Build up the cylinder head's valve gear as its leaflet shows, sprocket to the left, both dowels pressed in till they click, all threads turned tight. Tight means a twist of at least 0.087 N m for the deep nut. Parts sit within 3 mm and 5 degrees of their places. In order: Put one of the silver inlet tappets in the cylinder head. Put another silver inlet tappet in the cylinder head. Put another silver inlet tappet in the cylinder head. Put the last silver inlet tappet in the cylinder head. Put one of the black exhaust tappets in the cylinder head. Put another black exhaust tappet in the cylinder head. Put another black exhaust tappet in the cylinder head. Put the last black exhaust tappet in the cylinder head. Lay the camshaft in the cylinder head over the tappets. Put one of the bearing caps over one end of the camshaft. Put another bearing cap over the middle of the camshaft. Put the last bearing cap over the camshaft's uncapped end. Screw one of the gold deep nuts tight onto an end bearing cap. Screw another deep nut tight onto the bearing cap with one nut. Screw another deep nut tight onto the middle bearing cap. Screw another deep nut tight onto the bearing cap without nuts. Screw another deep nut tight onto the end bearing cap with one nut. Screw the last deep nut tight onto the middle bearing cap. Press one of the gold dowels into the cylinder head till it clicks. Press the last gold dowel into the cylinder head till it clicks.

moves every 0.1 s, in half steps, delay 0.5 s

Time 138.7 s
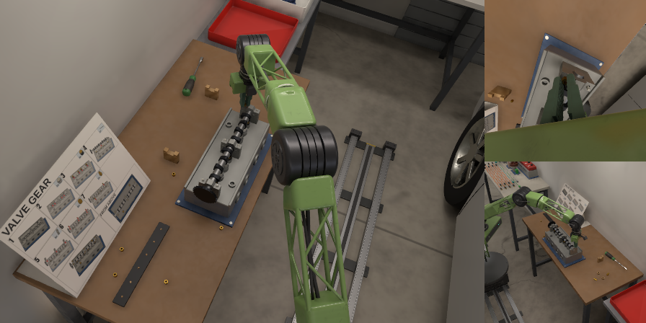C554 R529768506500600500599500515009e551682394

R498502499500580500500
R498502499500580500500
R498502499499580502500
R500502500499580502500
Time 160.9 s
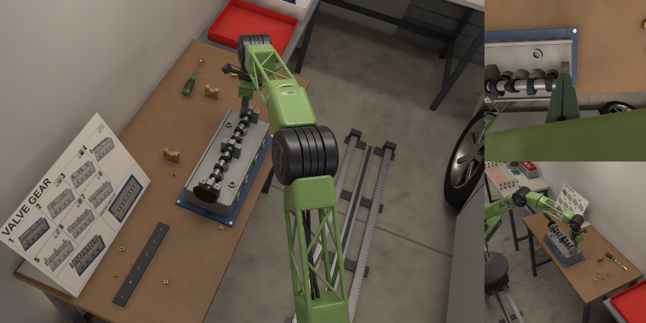C554 R529767506500600500502500600000e551683394

R500500500500418500500
R500500500500418500500
R500500500500418500500
R500500500500418500500
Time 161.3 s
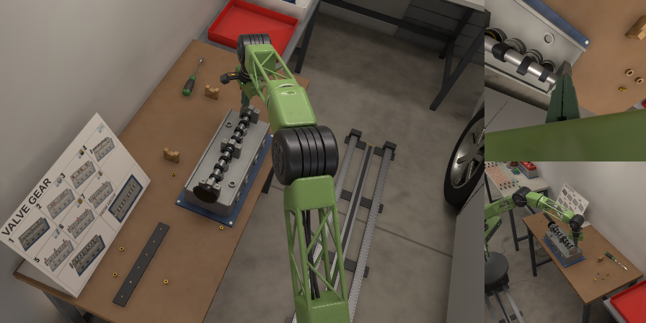C554 R529767506500600500444500583000e551683394

R502502501500428500500
R500506500500460500500
R500510500500498500500
R500508500500540500500
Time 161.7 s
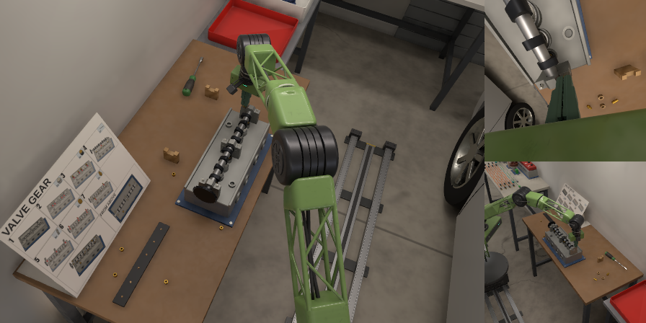C554 R529767506500600500406500535000e551682394

R500508500500570500500
R500510500500582500500
R500510500500584500500
R499510502499584502500
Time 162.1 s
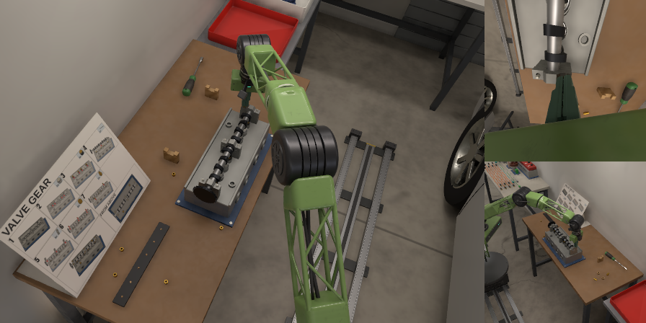C554 R529768506500600500400500504000e551683394

R499510502499584502500
R499512502500584500500
R500512503500584500500
R500512503500584500500
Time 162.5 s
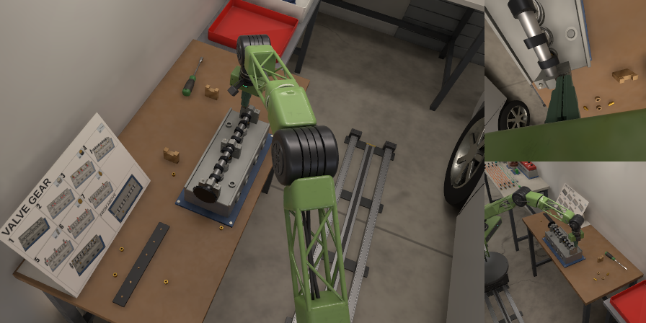C554 R529768506500600501417500556000e551682394

R500512503498584499500
R500514503500584500500
R500514503500584500500
R500514503500584500500
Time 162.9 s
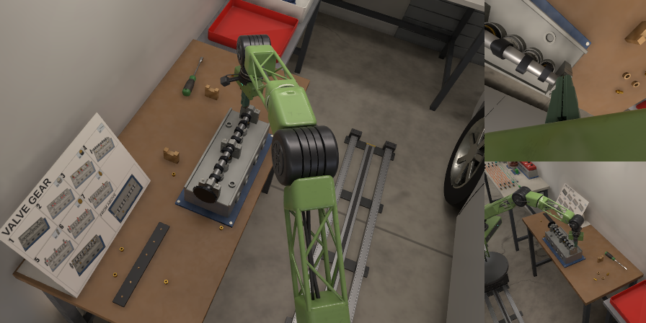C554 R529768505500600500465499594000e551683394

R502514501500584500500
R502514501500584500500
R502514501500586500500
R502514501500586500500
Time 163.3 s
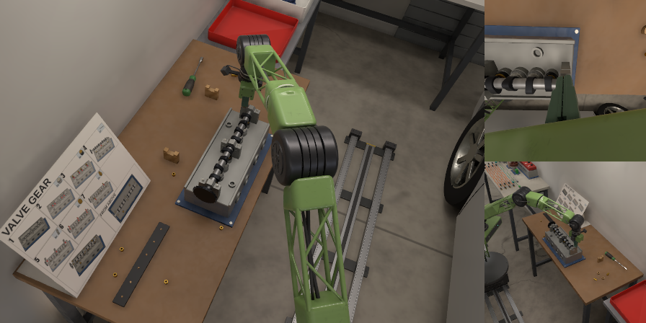C554 R529768505500600500526500597000e551683394

R502514501498584499500
R502514501497584500500
R502514501500584500500
R502514501500584500500
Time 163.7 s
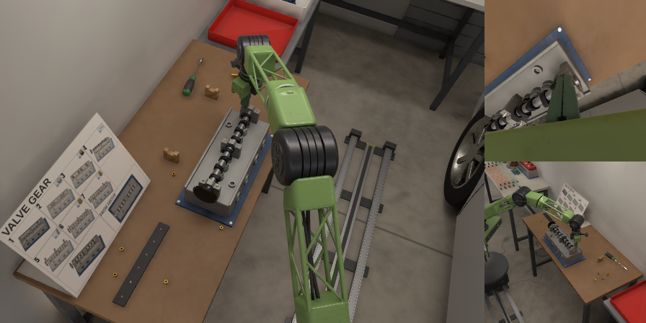C554 R529768505500600501578500563000e551682394

R502514501500584500500
R503514500500584500500
R503514500500584500500
R503514500497584500500
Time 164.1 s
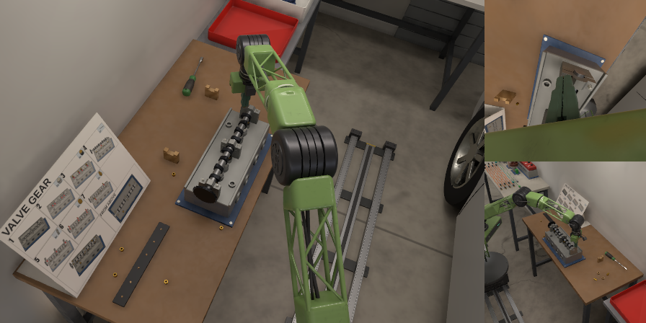C554 R529768506500600500600500506000e551683394

R503514500497584500500
R503514500498584499500
R503514500500584500500
R503514500500584500500
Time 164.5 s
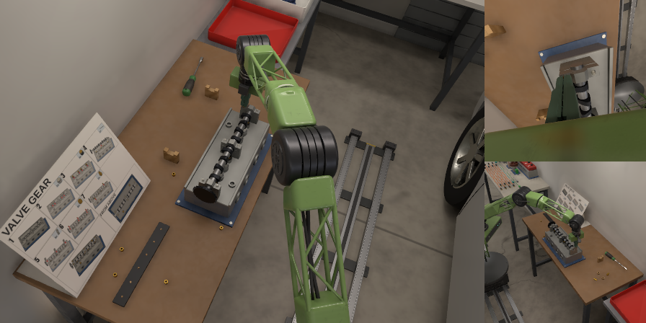C554 R529768506500600501585501447000e551682394

R503514500498586499500
R503514500498586499500
R503514500500584500500
R503514500500584500500
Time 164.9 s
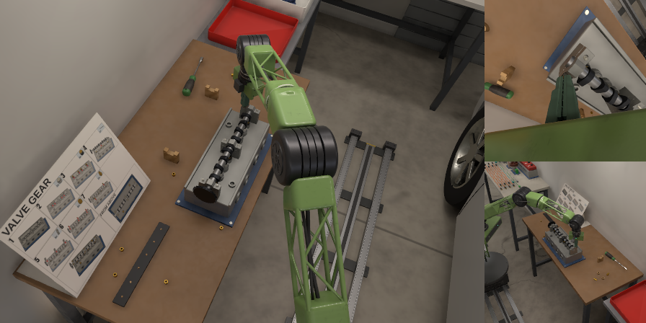C554 R529768506500600501539501408000e551683394

R501514498498584499500
R501514498497584500500
R501514498499584502500
R503514500500584500500
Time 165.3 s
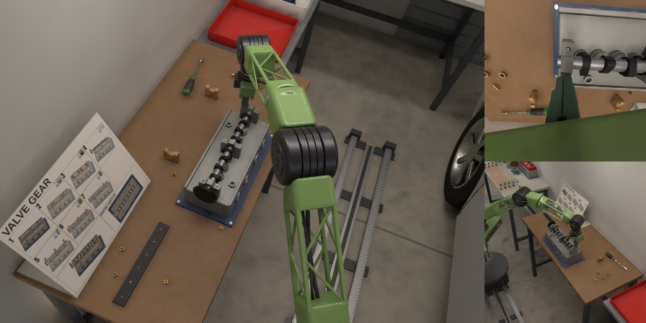C554 R529768506500600501478501403000e551683394

R503514500498568499500
R500514500498536499500
hold
hold
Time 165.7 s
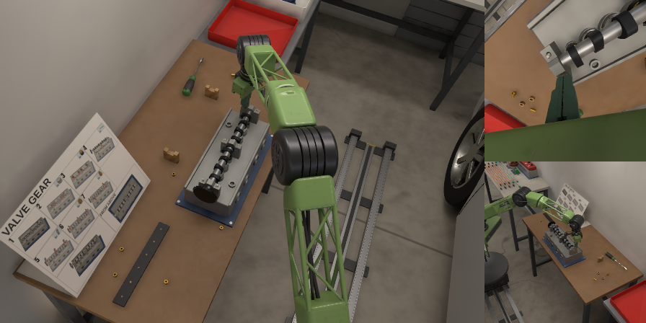C554 R529768506499600501425500434000e551683394

R500502500500502500511
R500492500500496500500
R500490500500466500500
R500494500500436500500
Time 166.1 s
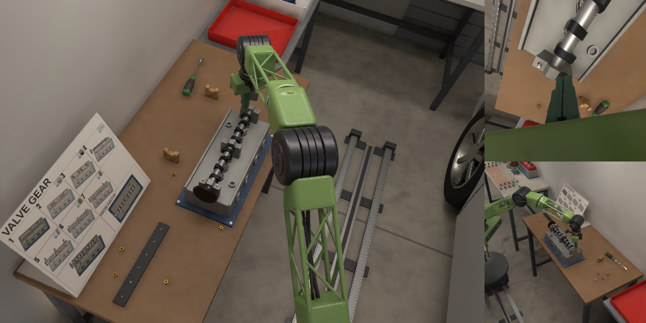C554 R529768506500600501409500459000e551683394

R500500500498422499500
R502500501498418499500
R500502500500418500500
R501500498500418500500
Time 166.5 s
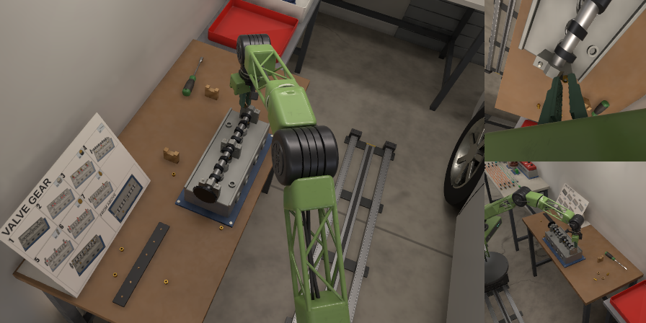C554 R529767506500600501413500450017e551682394

R500500500500418500500
R499502502500418500500
R500500500500418500500
R501498498500418500500
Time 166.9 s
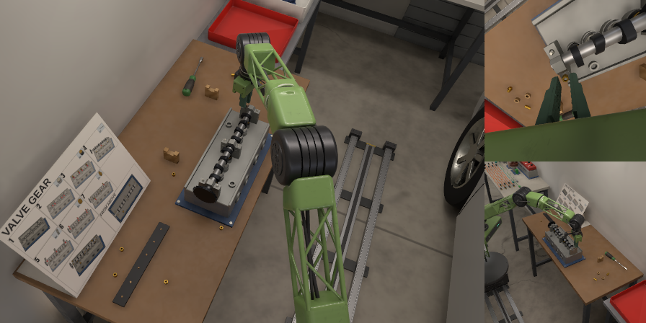C554 R529767506500600500457500410017e551683394

R500500500500418500500
R500500500500416500500
R500502500500416500500
R500500500500418500500
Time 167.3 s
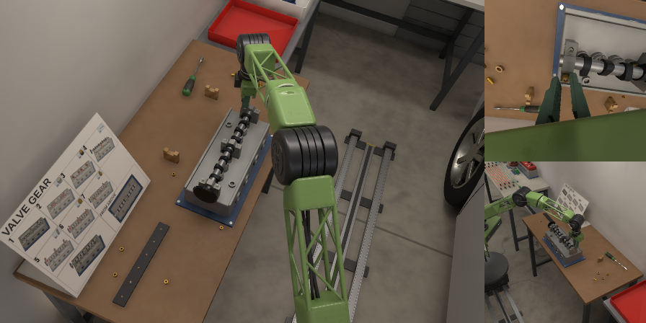C554 R529767506500600500526500403017e551682394

R500500500500418500500
R500500500498418499500
R500500500498418499500
R500502500500418500500
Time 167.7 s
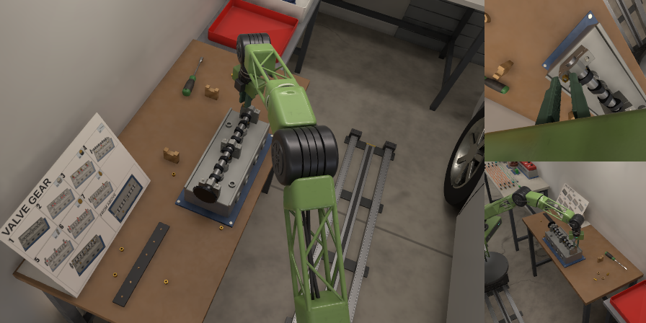C554 R529767506500600501573500431017e551682394

R500500500500418500500
R500500500500418500500
R500502500500418500500
R500500500500418500500
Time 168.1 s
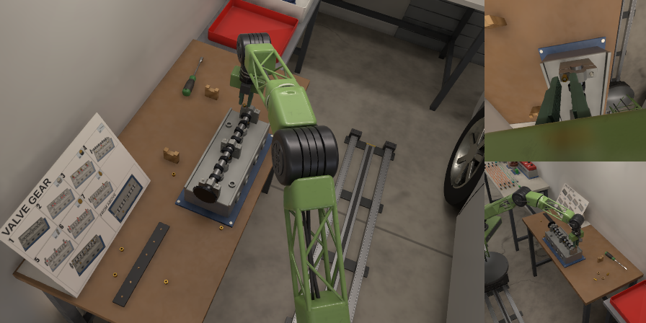C554 R529767506500600500599500486017e551683394

R500498500500418500500
R500500500500418500500
R500500500500418500500
R500502500500418500500
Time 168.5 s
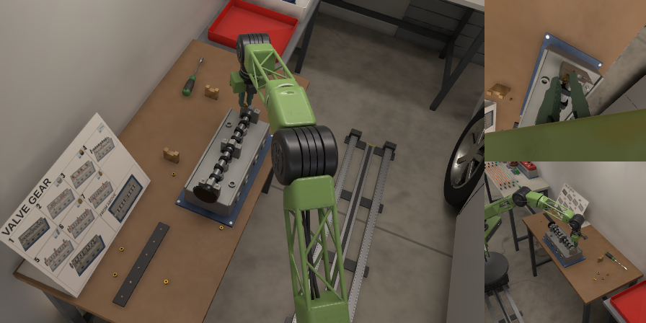C554 R529767506500600500589500546017e551682394

R500502500500418500500
R500498500500418500500
R500500500500418500500
R500500500500422500500
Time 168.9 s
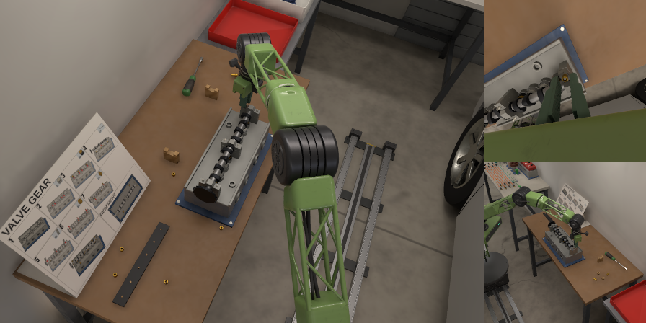C554 R529766506500600500545500589017e551682394

R500500500500452500500
R500500500500484500500
hold
hold
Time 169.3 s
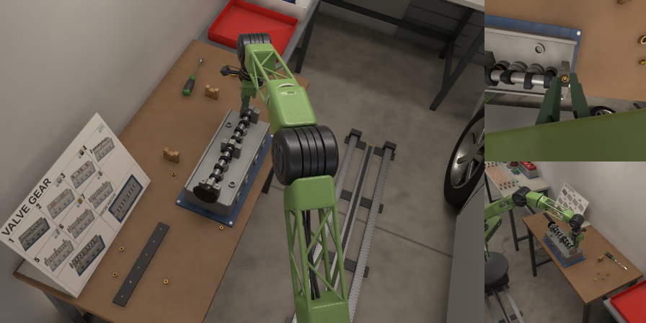C554 R529767506500600500484500599017e551683394

hold
R498498499500494500483
R498498499500466500500
R500500500500436500500
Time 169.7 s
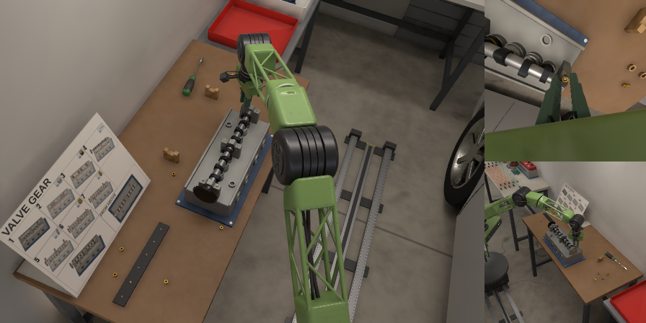C554 R529767506500600500464500593017e551683394

R500502500500424500500
R500502500500422500500
R500502500500422500500
R500508500500446500500
R500514500
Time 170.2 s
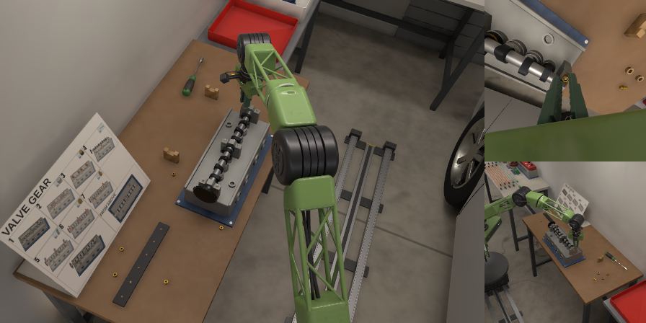C554 R529766505500600500448500585003e551682394

R500510500500524500500
R500506500500560500500
R500508500500578500500
R500508500500582500500
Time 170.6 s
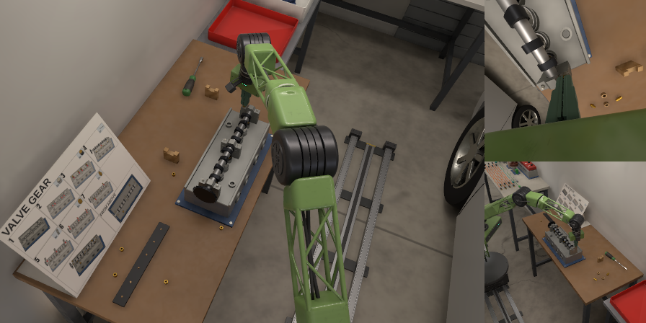C554 R529767505500600500410500544000e551683394

R500508500500582500500
R500508500500582500500
R500510500498582499500
R500510500498582499500
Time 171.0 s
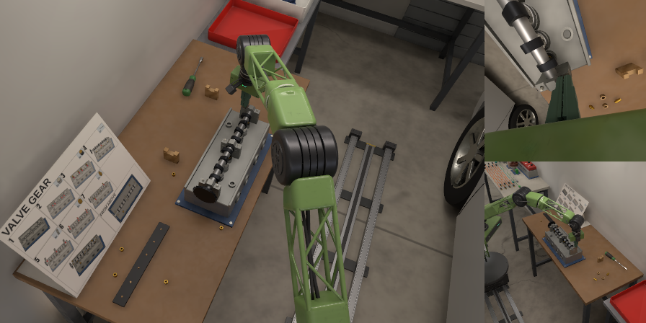C554 R529768505500600500423500564000e551683394

R500510500500582500500
R500510500500582500500
R500512500499582502500
R500512500499582502500
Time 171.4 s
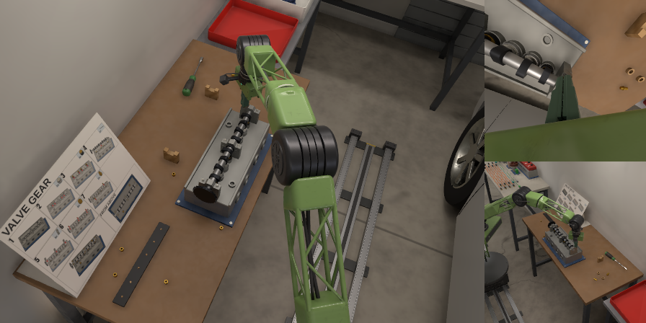C554 R529768506500600500481500598000e551683394

R502512501500582500500
R500512500498582499500
R500512500499582502500
R500512500499582502500
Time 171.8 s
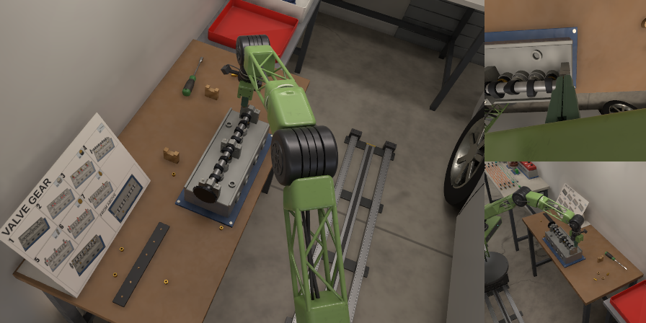C554 R529768506500600500533499594000e551683394

R501512498500582500500
R501512498498582499500
R501512498498582499500
R500512500499582502500
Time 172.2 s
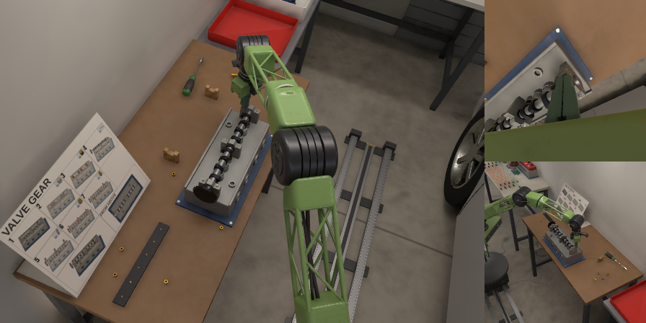C554 R529768506500600500581500559000e551683394

R499512502500582500500
R499512502500582500500
R497512500500582500500
R499512502500582500500
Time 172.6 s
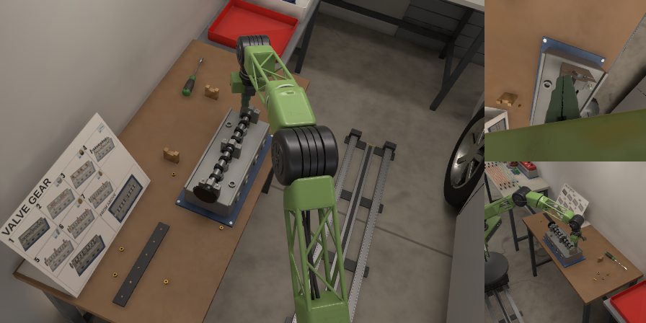C554 R529768506500600500600500503000e551683394

R497512500500582500500
R496512502500582500500
R496512502500582500500
R498512503500582500500
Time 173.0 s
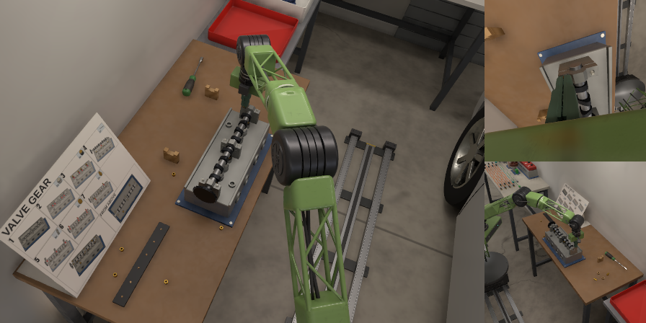C554 R529768505500600500584500446000e551683394

R499512502500572500500
R500512503500542500500
hold
hold
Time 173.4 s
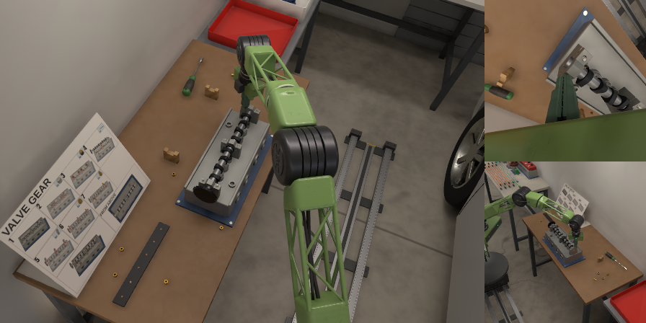C554 R529768505500600500538500408000e551683394

R500502503500502500500
R498492503500502500512
R493488502
R490490500
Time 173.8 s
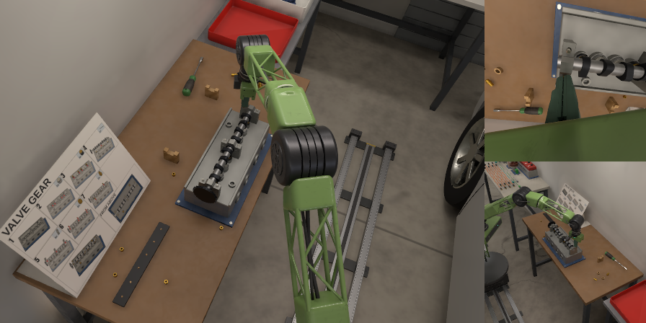C554 R529768505500600500499500400000e551683394

R492498501
hold
hold
hold
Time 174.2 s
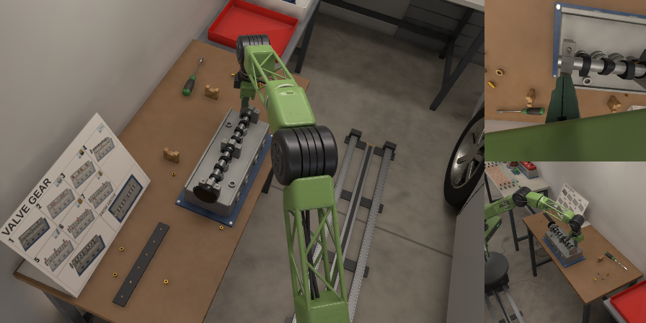C554 R528767506500600500498500400005e550683394

hold
R500504500500504500497
R500510500500510500500
R500512500500512500500
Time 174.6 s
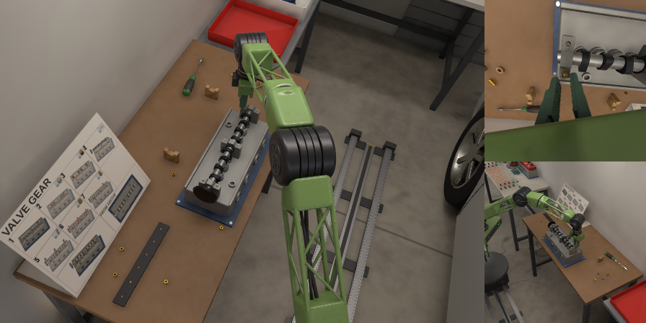C554 R527766506500600500498500400018e550683394

R500510500500510500485
R500504500500506500500
R500500500
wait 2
R502500501500516500500
